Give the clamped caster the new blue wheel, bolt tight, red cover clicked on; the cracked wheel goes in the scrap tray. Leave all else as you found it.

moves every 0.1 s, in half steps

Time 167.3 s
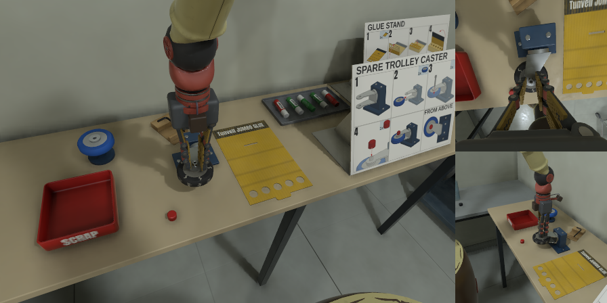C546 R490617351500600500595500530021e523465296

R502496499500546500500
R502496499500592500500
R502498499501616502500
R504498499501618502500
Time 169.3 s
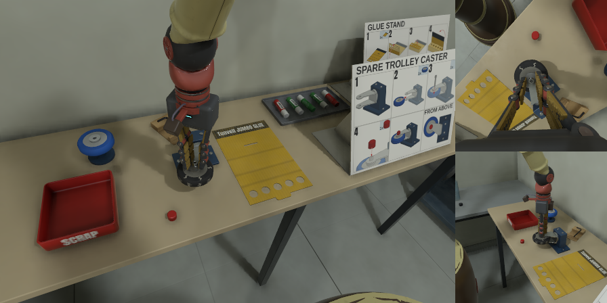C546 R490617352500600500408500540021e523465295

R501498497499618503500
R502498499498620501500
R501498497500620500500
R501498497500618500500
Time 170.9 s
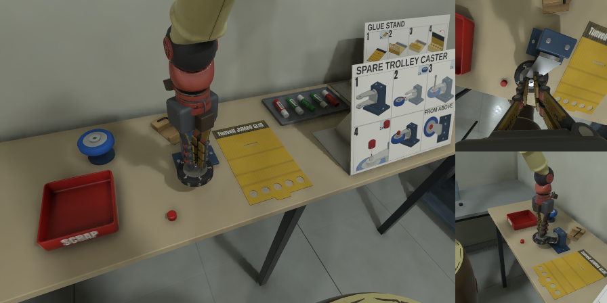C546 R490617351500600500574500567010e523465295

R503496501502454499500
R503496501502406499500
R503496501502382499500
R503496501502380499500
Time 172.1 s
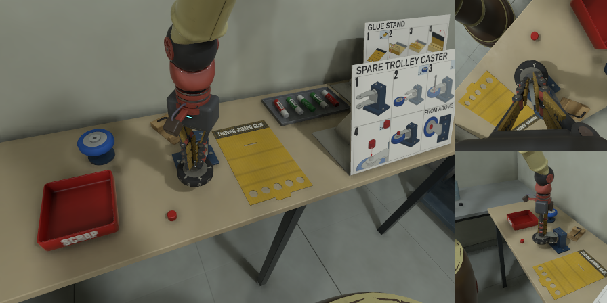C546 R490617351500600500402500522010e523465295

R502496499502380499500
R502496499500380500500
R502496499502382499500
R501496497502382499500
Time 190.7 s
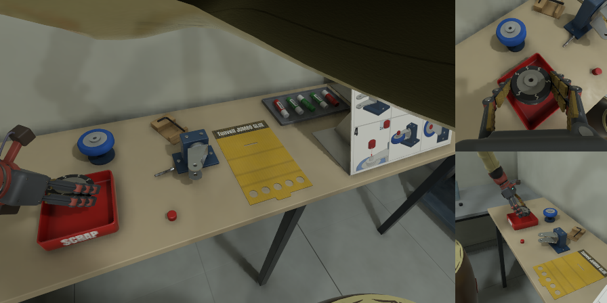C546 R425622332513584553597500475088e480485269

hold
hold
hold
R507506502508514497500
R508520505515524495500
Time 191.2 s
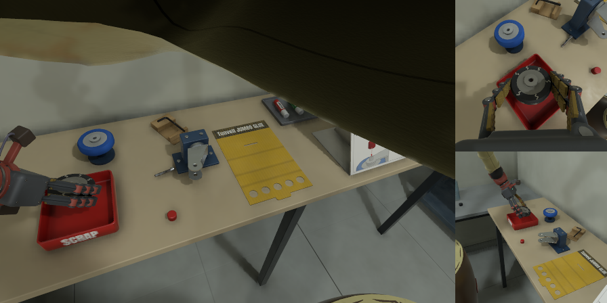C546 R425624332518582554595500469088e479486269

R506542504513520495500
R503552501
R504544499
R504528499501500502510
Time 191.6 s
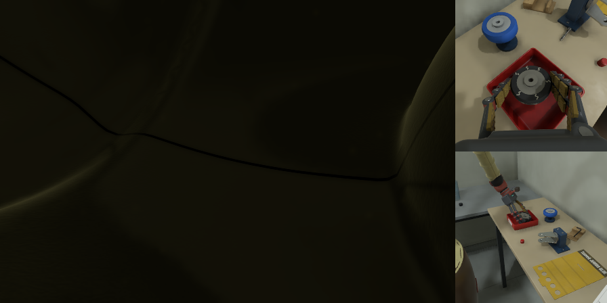C546 R425633333523579557593500463088e472496270

R503510497501500502509
hold
hold
hold
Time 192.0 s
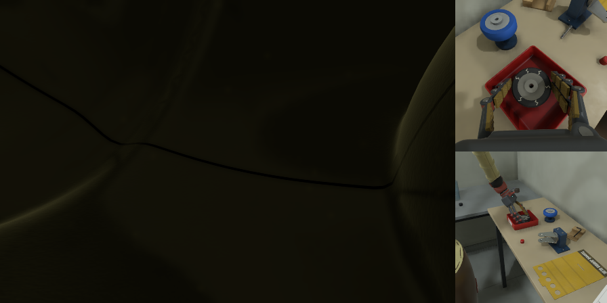C546 R425635333522579557593500463096e472497270

hold
hold
hold
hold
R504470499
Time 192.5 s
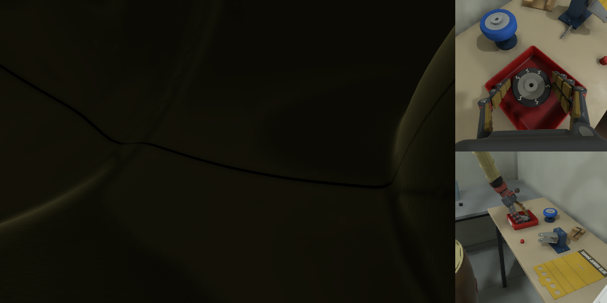C546 R425635333522579557593500463097e472497270

R504442499500498500500
R502412499506488500500
R503402501513476500514
R502402512520456501500
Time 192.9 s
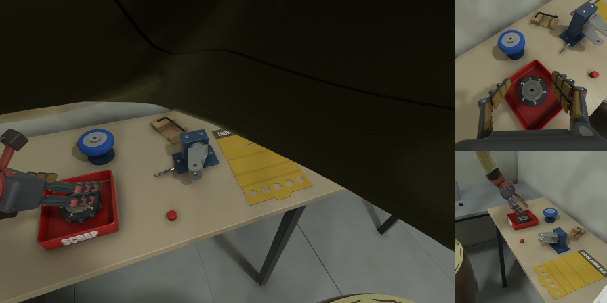C546 R425618333515576564597502475097e478487266

R502418529524442502500
R505460566522436501500
R505498600518438498500
R506526615511446496500
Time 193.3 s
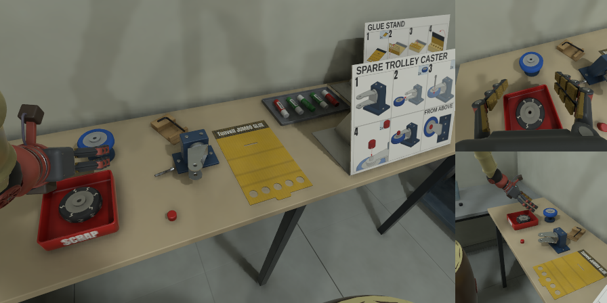C546 R426612348485566573598502519111e490480268

R506530602507458495500
R505526573504474499500
R501518542503486501500
R500508517
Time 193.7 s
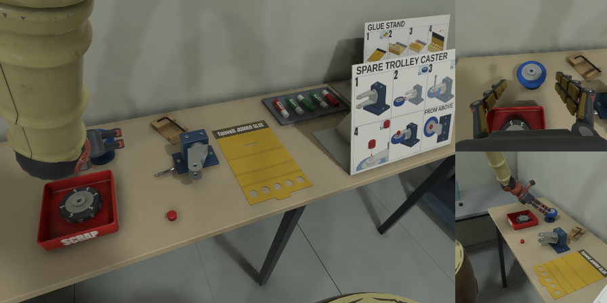C546 R426617362473565571593500535111e495485278

hold
R502498499
hold
hold
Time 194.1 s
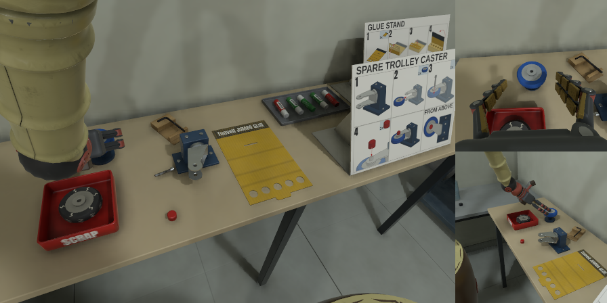C546 R426618362473565571594500535111e495486279

hold
hold
R497512516500500500493
R491528533
R487542547
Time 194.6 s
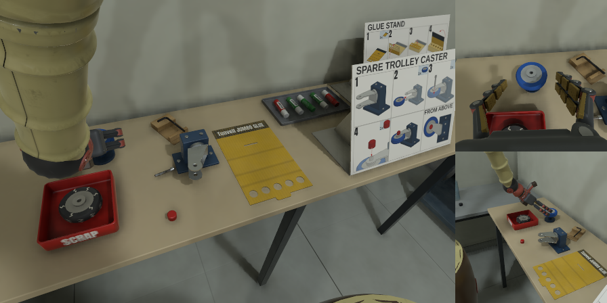C546 R425619364473565571594500535111e493489282

R487540547
R490530538
R494518524502500499472
R498506511
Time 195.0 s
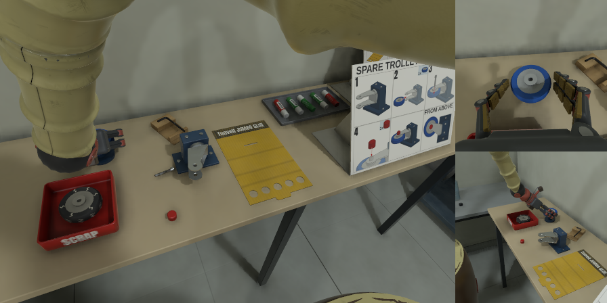C546 R422628374474565571594500535101e490497287

hold
R502494499501500502500
hold
hold
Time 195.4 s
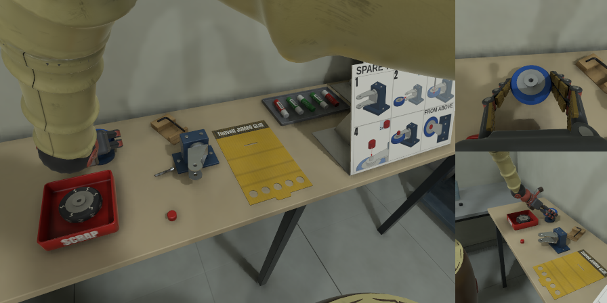C546 R422629374474565571594500535089e490498288

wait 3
R502494499
hold
R502494499
hold
hold
R504480499
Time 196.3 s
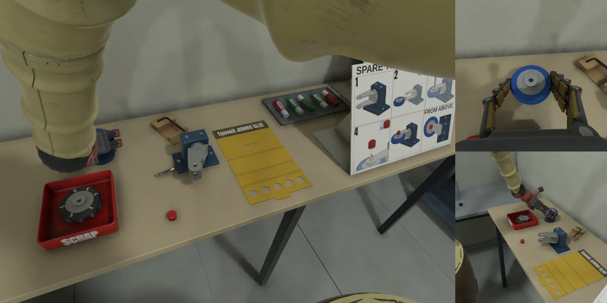C546 R422629374474565571594500535088e490498288

R504462499501500502500
R510428492505502507500
R524410483508506510500
R555416459507506508500
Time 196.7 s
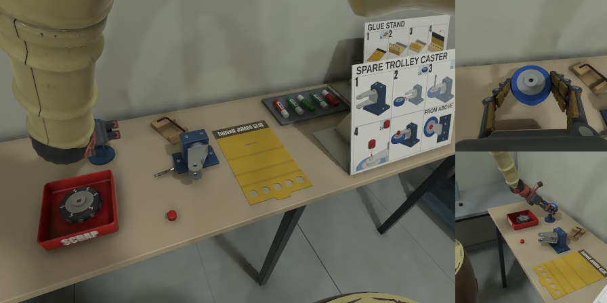C546 R423617373472562573594502534088e494490284

R589442434503508503500
R610464422500506500500
R614474420499506498500
R617482423499508498500
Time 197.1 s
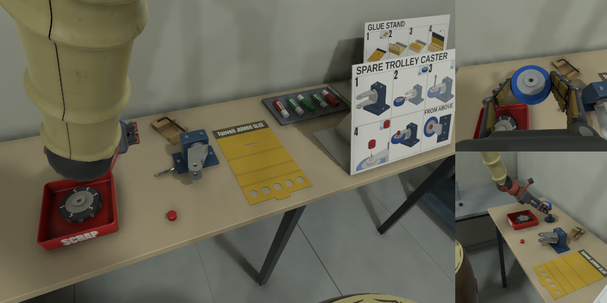C546 R443608358474561575595504531088e507478273

R620490426499508498500
R623496429499508496500
R625502433499510496500
R627512439497512497500
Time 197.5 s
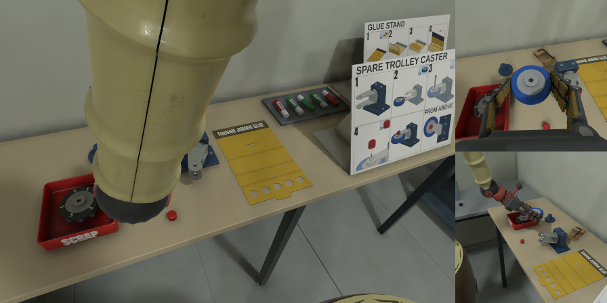C546 R463606345477561576596503526088e520471264

R626524443497512497500
R623540453496512495500
R615554464495514493500
R583564482496512495500
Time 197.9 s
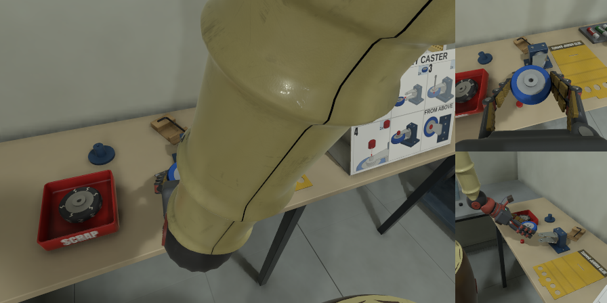C546 R491614334486564576598501518088e527471261

R550564497497508497500
R519554506
R505538507
R501518504
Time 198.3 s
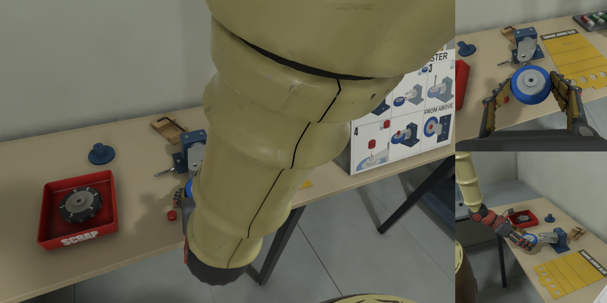C546 R496626335489565575599500514088e523479266

hold
R503496497500500500500
hold
hold
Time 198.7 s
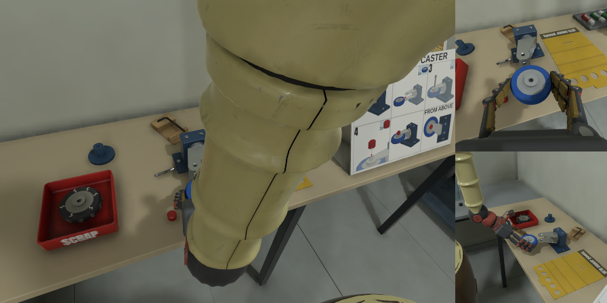C546 R496627335489565575599500514088e522480267

hold
hold
hold
hold
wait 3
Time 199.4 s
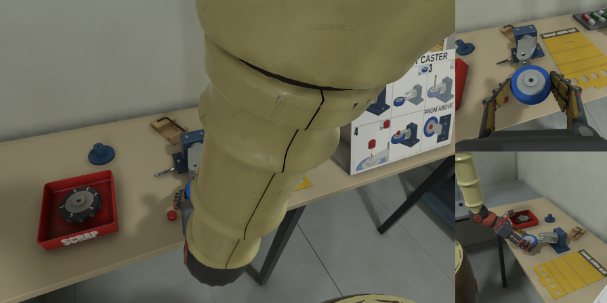C546 R496627335490565575599500514088e522480267

R496498518
R489498534
R485498542
R489496534
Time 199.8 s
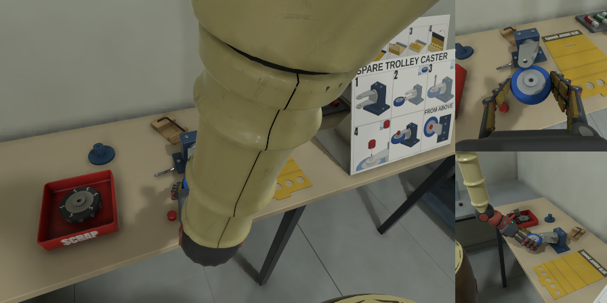C546 R494627341490565575599500514088e521481270

R496496518
R499494504
hold
hold
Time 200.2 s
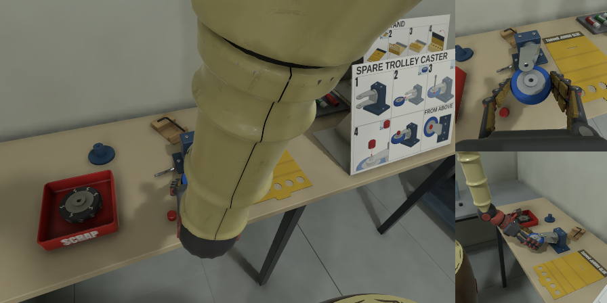C546 R493627343489565575599500514088e521481271

hold
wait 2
R499496504
R495496510
R495496515
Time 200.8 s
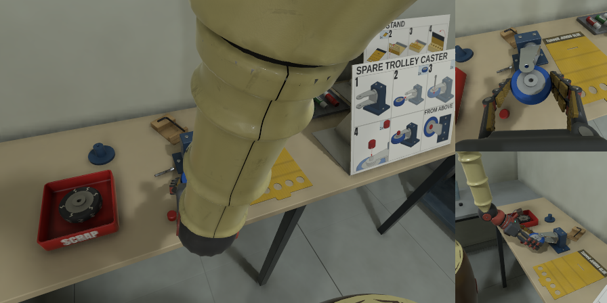C546 R493627344489565575599500514088e521482272

R495496517
hold
hold
hold
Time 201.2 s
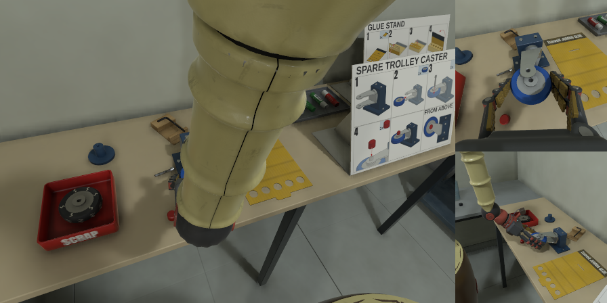C546 R492627346490565575599500514088e521482273

hold
R497496510
R493496522
R491496527
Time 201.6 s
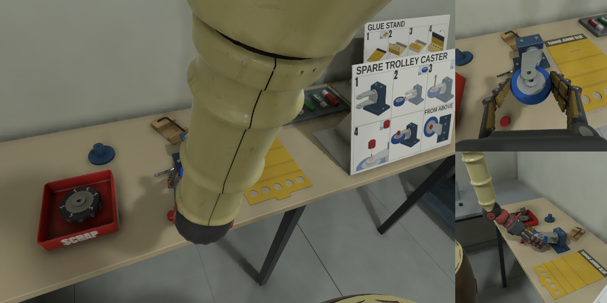C546 R491627348489565575599500514088e521482274

R493498522
hold
R501496502
hold
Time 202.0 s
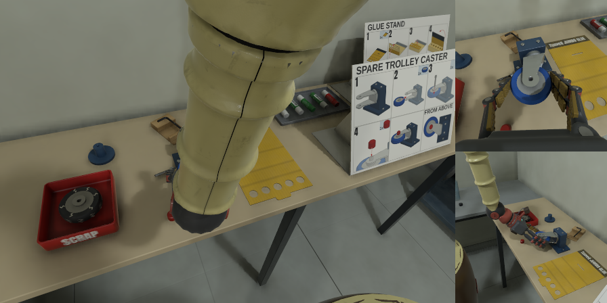C546 R490627351490565575599500514088e520483275

hold
hold
hold
hold
R502496499500500500514
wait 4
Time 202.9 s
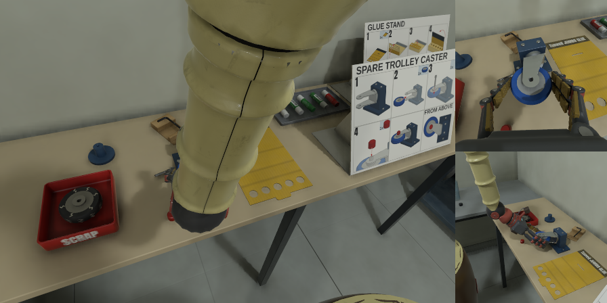C546 R490627352490565575599499514098e520483275

hold
R504488488
R506474470
R509448454502508499500
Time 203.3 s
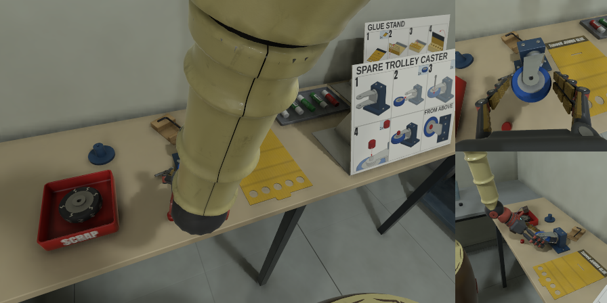C546 R490625349490565575599500514102e521481273

R511420447502520495500
R507406455500534494460
R502412470494548496460
R491432488485556499460
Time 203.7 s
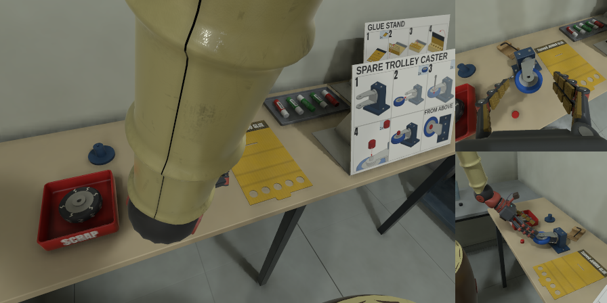C546 R491608340507565575600497493102e520468264

R473460512475560507500
R459484532469562514500
R450502544464560519460
R448508545461554527460
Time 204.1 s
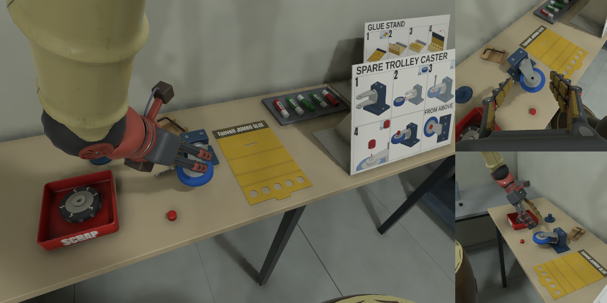C546 R484604345529580553588499453084e512463272

R450510544460548532460
R454512542462544535460
R455516540462538537460
R454524538465534538467
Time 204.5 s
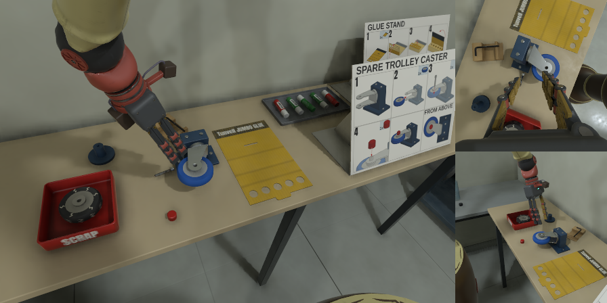C546 R473607354521596520569500428048e510466286

R458542537468530540500
R466560529473524536500
R482572520485514523500
R494570507495506510500
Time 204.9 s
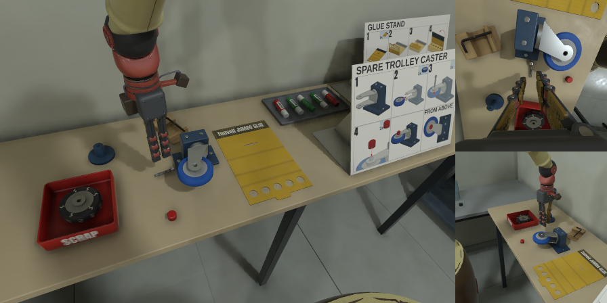C546 R466619360502600500555499417024e510475300

R501556497
R503536497
hold
hold
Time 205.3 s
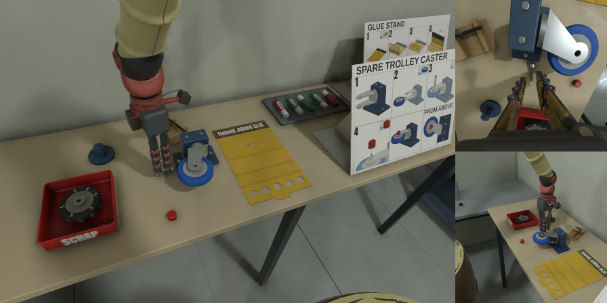C546 R466627360500600500555500416024e508480303

hold
R502498499
hold
hold
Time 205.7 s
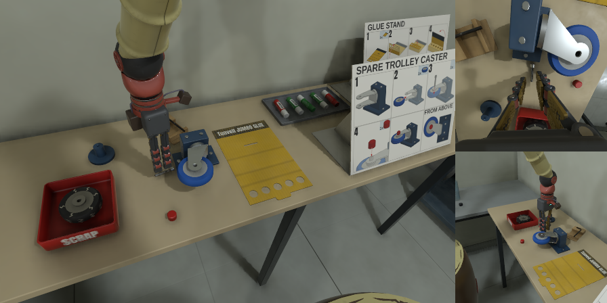C546 R466628360500600500555500416024e508480303

hold
R506522498499508503496
R508544497499516503500
R507552495500516500500
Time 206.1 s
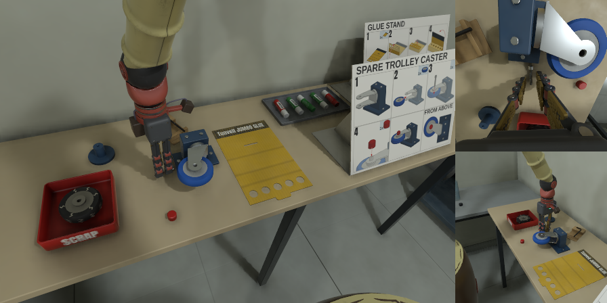C546 R466634360499600499549500413024e507483305

R502536499
R503520497
R503504497501500502480
hold
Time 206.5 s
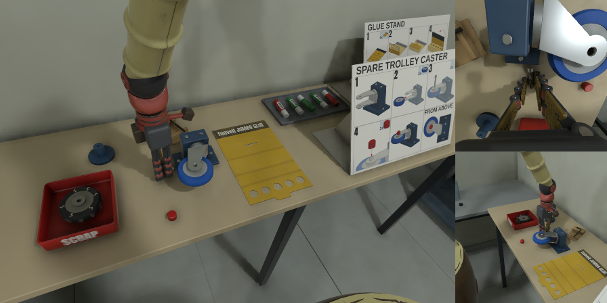C546 R467637360500600500547500412014e506486307

hold
R502498499500500500500
R504498499
hold
